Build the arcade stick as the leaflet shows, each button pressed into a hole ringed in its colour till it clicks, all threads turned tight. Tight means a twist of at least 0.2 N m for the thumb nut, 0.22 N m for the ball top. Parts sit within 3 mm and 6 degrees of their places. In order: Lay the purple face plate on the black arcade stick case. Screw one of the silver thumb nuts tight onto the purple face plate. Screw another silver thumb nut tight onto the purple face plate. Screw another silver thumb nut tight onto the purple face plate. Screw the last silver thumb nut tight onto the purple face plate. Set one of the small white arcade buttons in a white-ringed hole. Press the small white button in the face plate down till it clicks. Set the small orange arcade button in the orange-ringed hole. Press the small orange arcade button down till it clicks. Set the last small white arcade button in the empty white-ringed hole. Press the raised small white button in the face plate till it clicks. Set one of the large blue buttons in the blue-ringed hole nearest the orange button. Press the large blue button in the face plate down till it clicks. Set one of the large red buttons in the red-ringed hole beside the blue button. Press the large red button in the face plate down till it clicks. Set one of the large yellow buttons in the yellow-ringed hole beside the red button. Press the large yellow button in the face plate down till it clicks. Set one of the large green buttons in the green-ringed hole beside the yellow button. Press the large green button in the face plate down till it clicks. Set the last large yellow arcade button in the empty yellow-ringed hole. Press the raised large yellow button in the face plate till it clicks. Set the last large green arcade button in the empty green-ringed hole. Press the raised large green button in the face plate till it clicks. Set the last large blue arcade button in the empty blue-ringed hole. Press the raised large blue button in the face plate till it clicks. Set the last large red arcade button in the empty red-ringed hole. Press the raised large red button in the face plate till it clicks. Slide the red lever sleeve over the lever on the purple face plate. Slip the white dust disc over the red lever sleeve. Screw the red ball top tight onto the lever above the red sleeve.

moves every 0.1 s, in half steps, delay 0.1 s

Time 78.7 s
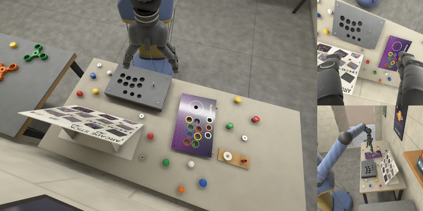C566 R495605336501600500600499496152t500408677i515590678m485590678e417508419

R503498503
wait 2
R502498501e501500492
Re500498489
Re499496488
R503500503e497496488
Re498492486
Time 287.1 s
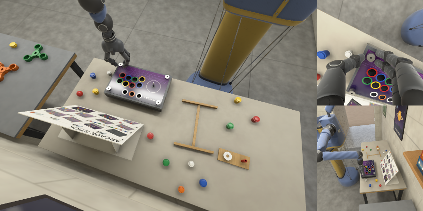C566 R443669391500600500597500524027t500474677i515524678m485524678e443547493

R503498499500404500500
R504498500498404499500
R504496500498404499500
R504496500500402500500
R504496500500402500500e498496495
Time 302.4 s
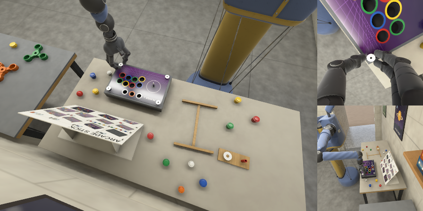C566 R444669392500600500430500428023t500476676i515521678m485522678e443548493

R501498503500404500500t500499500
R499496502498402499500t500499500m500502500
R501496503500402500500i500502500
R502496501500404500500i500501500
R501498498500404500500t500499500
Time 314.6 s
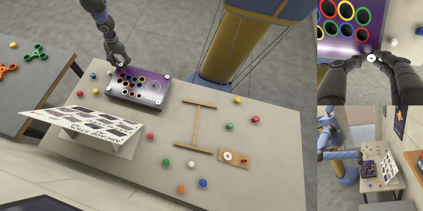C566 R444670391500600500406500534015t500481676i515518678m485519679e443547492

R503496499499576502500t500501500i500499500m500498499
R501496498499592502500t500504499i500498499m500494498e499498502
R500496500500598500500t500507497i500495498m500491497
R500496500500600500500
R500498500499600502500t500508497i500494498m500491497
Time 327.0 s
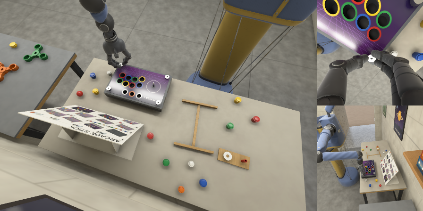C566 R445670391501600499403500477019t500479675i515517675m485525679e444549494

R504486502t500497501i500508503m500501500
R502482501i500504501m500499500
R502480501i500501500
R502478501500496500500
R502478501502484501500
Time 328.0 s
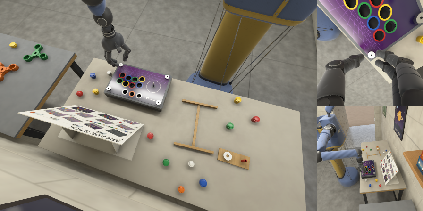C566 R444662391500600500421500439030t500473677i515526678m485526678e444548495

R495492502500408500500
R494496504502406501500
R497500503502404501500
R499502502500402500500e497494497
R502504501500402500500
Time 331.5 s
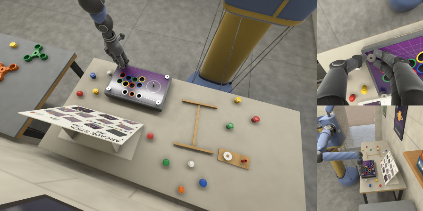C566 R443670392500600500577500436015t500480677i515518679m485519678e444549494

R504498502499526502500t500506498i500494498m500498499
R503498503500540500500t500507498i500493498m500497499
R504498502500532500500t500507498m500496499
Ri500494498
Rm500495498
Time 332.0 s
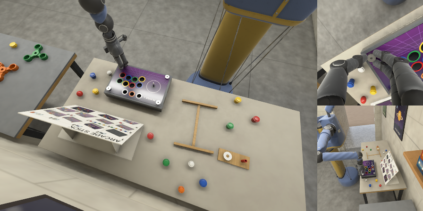C566 R443671392500600500560500420013t500482676i515516678m485518678e444550494

R502496501t500507497
Rt500510496i500492497m500493497
R502496501500506500500t500518492i500486494m500487495
R504496502500514500500t500524488i500480491m500482492
R504496500500530500500m500481492
R504496500499544502500t500525488i500480492
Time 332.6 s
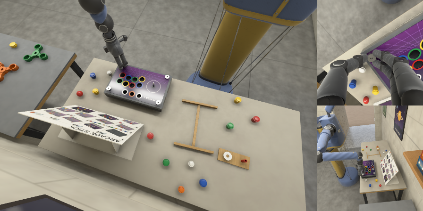C566 R443671392500600500555500416010t500483676i515515677m485517677e444550494

R504496500499552502500m500480492
R504496500500552500500
R504496500500540500500
R502496501500500500500
hold
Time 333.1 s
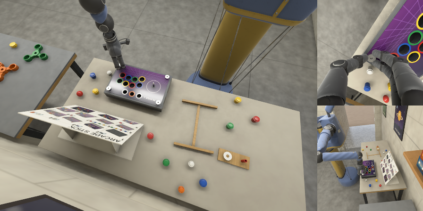C566 R443671392500600500521500402010t500483676i515514677m485518677e444550494

hold
hold
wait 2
R502496501500508500500t500523488i500482492m500481492
R502496501500516500500
hold
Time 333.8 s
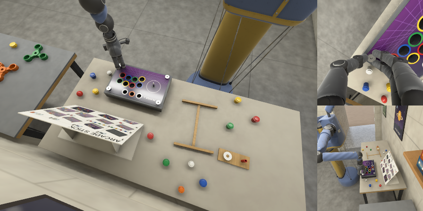C566 R443671392500600500524500403010t500483676i515515678m485517677e444550494

hold
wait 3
Rt500512495i500491496m500490496
Rt500500501i500499500m500499500
Rt500499500i500501500m500501500
R502498501t500498500i500503500m500502500
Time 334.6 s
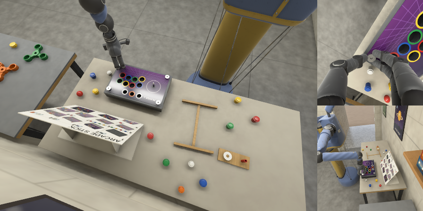C566 R443671392500600500521500402013t500482677i515515678m485519678e444550494

R502498501t500497499i500504500m500503500
Rt500494500i500509500m500506500
Rt500493500i500510500m500507500
Ri500509500m500505500
Rt500498500i500506500
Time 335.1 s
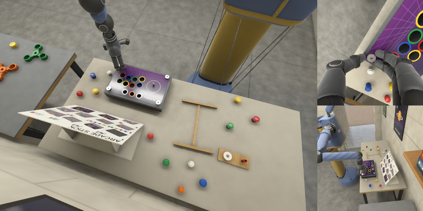C566 R443671392500600500520500402030t500474676i515526678m485526678e444550494

Ri500504500
R504492502i500499500
R504482502i500497500
R500468500m500498500
R495452498
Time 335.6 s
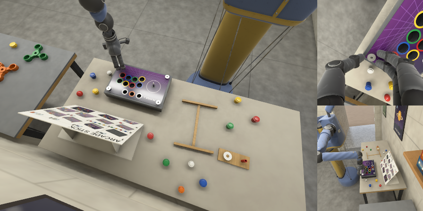C566 R443668392500600500520500402031t500473676i515526678m485527678e444549495

R478448495
R457456489
R439474484
R432494481
R438514481499510502500
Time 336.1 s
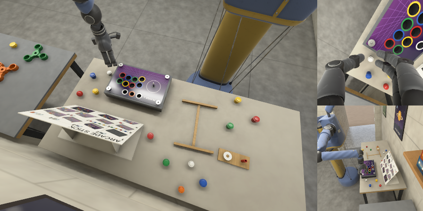C566 R431660389500600500520500402030t500473676i515526678m485525678e443549493

R452534485499524502500
R468546492501542503500
R482546496501554503500
R495538498499556502500
R500528500498550504500e499502493
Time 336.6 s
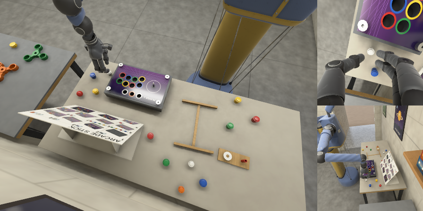C566 R422671386501600501483501401030t500473676i515526678m485525678e442552487

R503516503499534502500e500502496
R504508502e500500500
Re500502500
R502498501499500502500
R502496501
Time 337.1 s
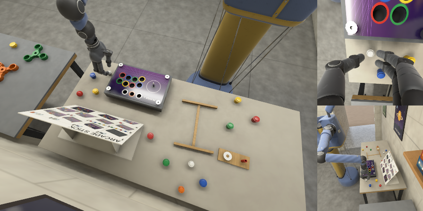C566 R422674387500600500469500405030t500473676i515526678m485525678e442552487

hold
hold
hold
R504504502t500498500i500502500m500502500e500492496
R505514502
R506524501
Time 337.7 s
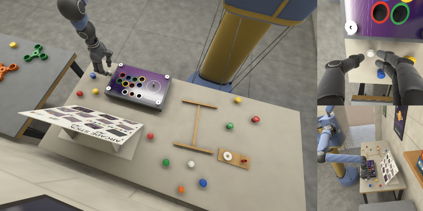C566 R422675387500600500469500405032t500472676i515527678m485526678e442551486

R505532502
R504526502498500499500
R504518502
R504508500
R504502500
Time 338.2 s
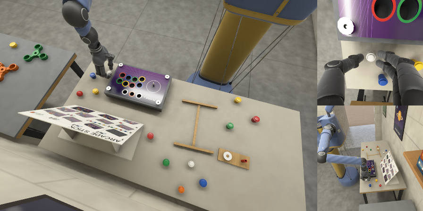C566 R423682387500600500469500405033t500471676i515528678m485527678e442553485

R502500501
hold
hold
R504496502
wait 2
Rt500508500i500492500m500493500
Rt500501500i500499500m500500501
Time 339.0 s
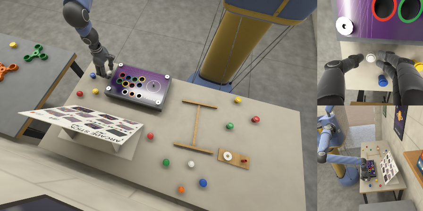C566 R423682387500600500469500405033t500471676i515527678m485527678e442553485

Rt500503499i500497499m500497499
Rt500504500i500496500m500495500
Rt500504500i500496500m500495500
Rt500503501i500497501
Rt500499500i500496500m500495500
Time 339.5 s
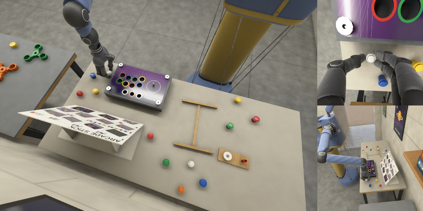C566 R423683387500600500469500405020t500478676i515521678m485521678e442553485

Rt500499500i500495500m500501500
Rt500503499i500499499m500499499
Rt500507498i500499499m500498499
Rt500508498m500496499
Rt500505498i500497499
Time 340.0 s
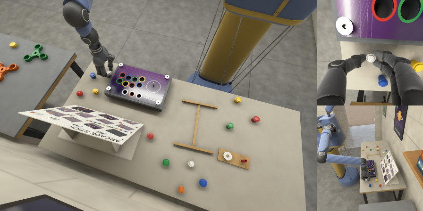C566 R423683387500600500469500405018t500479676i515521678m485520678e442553485

R502490501i500496499
R502480501t500504499m500495499
R504462500
R510442498t500505499
R518426493t500506498i500496498
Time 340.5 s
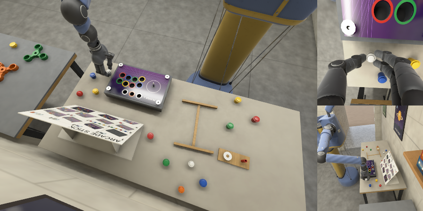C566 R423676386500600499469499405018t500479676i515520678m485519678e442551487

R531420490i500495498m500495498
R549432483502496501500t500507498m500494498
R568450476503486499500i500495499
R584474463503476499500e494498464
R597486449501466498500
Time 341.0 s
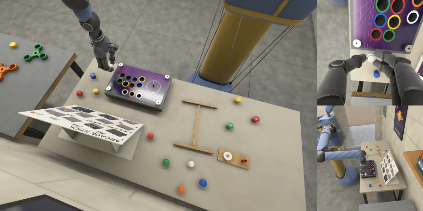C566 R437661381500600500478500403017t500479676i515520678m485519678e442549485

R601494436500458500500
R596500422500452500500
R586498411501450498500
R576498405501446498500e497510394
R566498407501446498500e501496391
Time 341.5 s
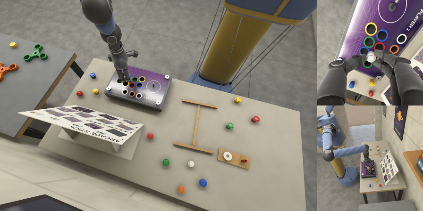C566 R458661362500600500516500401017t500479676i515520678m485519678e440552468

R557498416500446500500e503476401
R546500431500450500500e505460410
R536502444498456499500e507460426
R527506459498462499500e507480446
R516510479498472499500
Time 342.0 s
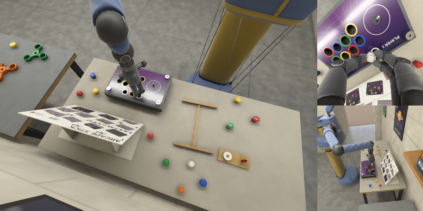C566 R471663342500600500560500420017t500479676i515520678m485519678e442544440

R509512491500482500500
R505506498500492500500
R504502502
hold
hold
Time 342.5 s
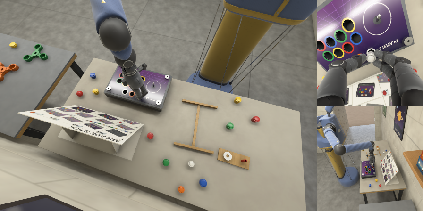C566 R472665341500600500566500425017t500479676i515520678m485519678e442545438

hold
R502498501
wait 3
R504498500
R506502501
R508506501
R506508501
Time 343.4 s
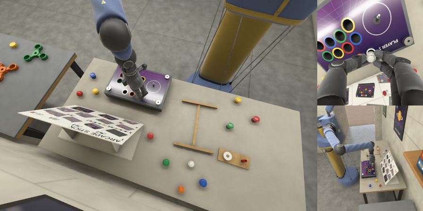C566 R472666340500600500566500425017t500479676i515520678m485519678e442546438

R504506502
R502506501
R502504501
R504504500
R504504502
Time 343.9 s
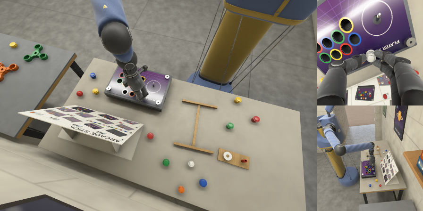C566 R472668340500600500566500425017t500479676i515520678m485519678e442547437

R504506502
R502504501
hold
hold
hold
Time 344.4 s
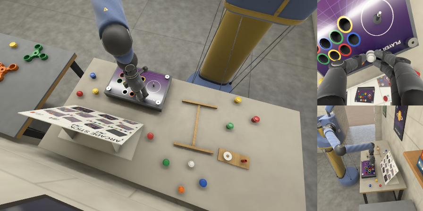C566 R472670340500600500566500425017t500479676i515520678m485519678e442548437

Rt500503499i500497499m500497499
Rt500501500i500499500m500499500
Rt500499500i500502500m500502500
Rt500497500i500503500m500503500
Rt500496500i500504500m500504500
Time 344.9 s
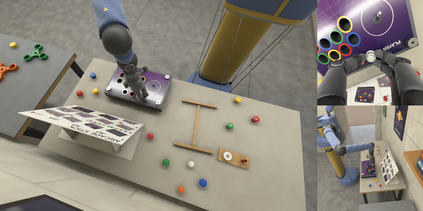C566 R472670340500600500566500425021t500477677i515522678m485521678e442548437

hold
hold
hold
R504494502
R504488502
R505484498498500499500
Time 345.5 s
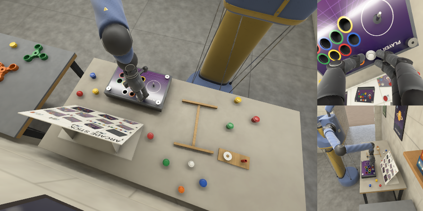C566 R472670341500600500566500425027t500474677i515525678m485524678e442548437

R510480491496500498500
R517482486495500496500
R522488479492500494500
R522498481491500491500
R513506490491500491500
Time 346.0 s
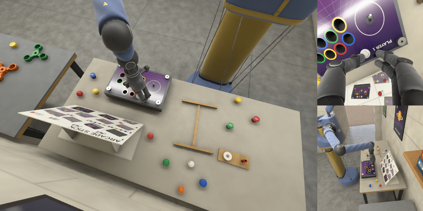C566 R476667336505600495566493425027t500474677i515525678m485524678e442548439

R506508496490500493500
R504508502492500494500
R504508502
R504508502497500497500t500499500
R504508500
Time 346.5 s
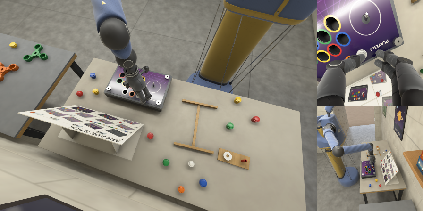C566 R477668336508599490566487426027t500475676i515525678m485524678e441549443

hold
Rt500499501
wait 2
R504496502t500495502i500503500m500504500e499496508
R505484498t500494502e499492502
R512478483e501492487
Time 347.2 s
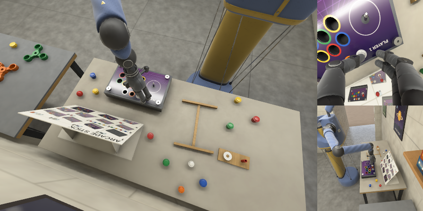C566 R477668336509599490566487426031t500473677i515526678m485526678e441549443

R522474461500498500500t500498500
R534480434501496503500t500501499
R545486409501496503500t500502499
R553494390503496503500
R557496383503496503500e542504367
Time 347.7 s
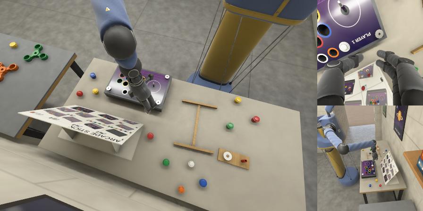C566 R485664317508599491568488428035t500470677i515528678m485528678e446548422

R558496379503496503500e550498364
R558494379501496503500
R558494381500494504500
R560494380502494505500
R560498380502494505500
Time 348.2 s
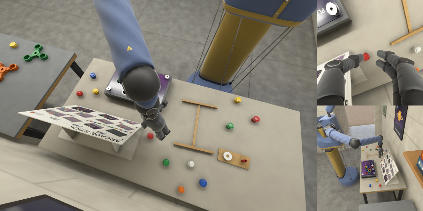C566 R500663285506600495571492430034t500471677i515528678m485528678e461548388

R561498378502494505500e592502377
R558498379502494505500e601498381
R558498379502494505500e612502381
R556502385500496504500e615510385
R552498388500496504500
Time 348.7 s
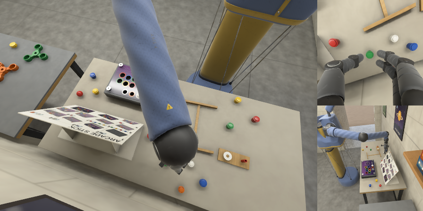C566 R515664253504600498575496434034t500471677i515528678m485528678e488548356

R548502399499496506500
R547510409499496506500
R539520423500496504500
R529528441500496504500
R519532462
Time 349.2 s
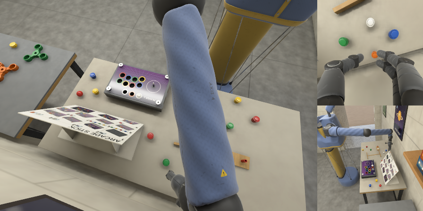C566 R525668230501600500577499437034t500471677i515528678m485528678e520553336

R509530484498498504500
R500522500
R500514504
R500506504
hold
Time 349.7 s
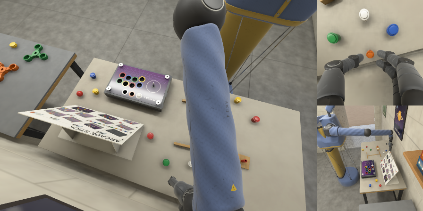C566 R526674227500600500578500438034t500471677i515528678m485528678e527557333

hold
hold
hold
hold
hold
R501498507
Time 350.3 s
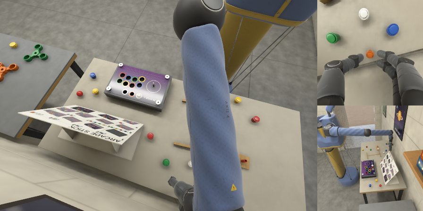C566 R526674227500600500578500438034t500471677i515528678m485528678e526557333

hold
hold
hold
hold
R501504503
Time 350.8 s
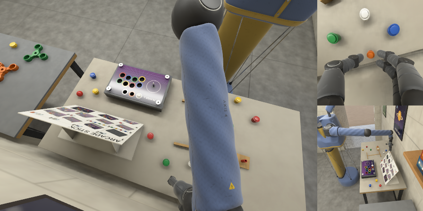C566 R526674228500600500578500438034t500471677i515528678m485528678e526557334

R497512501
R496524500
R497530501
R501528503
R503518503
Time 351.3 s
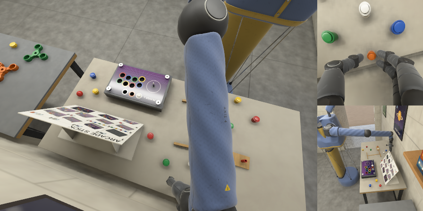C566 R525680227500600500578500438034t500471677i515528678m485528678e531562332

R502510505
R502504505
hold
hold
hold
Rt500508500i500491500m500491500
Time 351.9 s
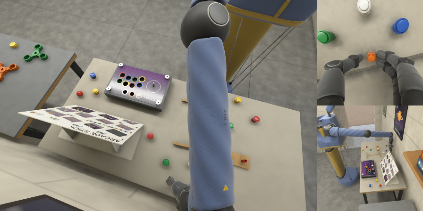C566 R525682227500600500578500438034t500471677i515528678m485528678e532563332

Rt500501500i500498500m500498500
Rt500504499i500496499m500496499
Rt500505500i500494500m500494500
Rt500504500i500495500m500495500
Rt500504500i500495500m500495500
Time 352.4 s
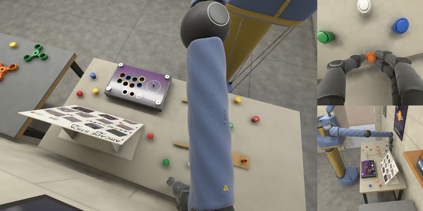C566 R525682227500600500578500438020t500478677i515520679m485520678e532563332

Rt500501499i500499499m500499499
Rt500504498i500497498m500498498
Rt500506498i500495498m500496498
Rt500505499i500496499m500497500
R504490506500498500500m500498500
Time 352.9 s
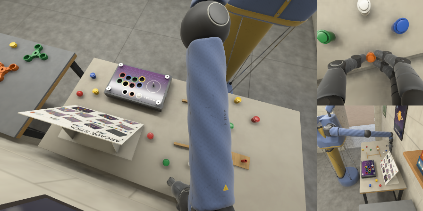C566 R524682227500600500578500438018t500479676i515520678m485519678e532563332

R504480506
R500462509500496500500i500495499m500496499
R499442517
R489428530500496500500t500505498i500494498
R477426547500494500500e422436528
